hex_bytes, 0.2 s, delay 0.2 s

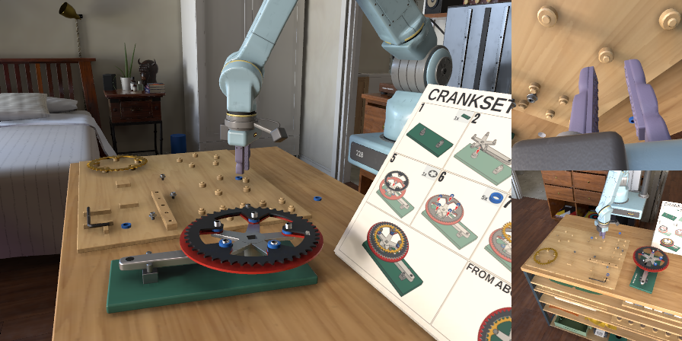R -30 263 896, -1 100 1, 33 0 95, 22. Base. Camera 1156, 0 29 96, 100 -1 0

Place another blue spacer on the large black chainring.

89791B86C8007FA81FB1B800800800
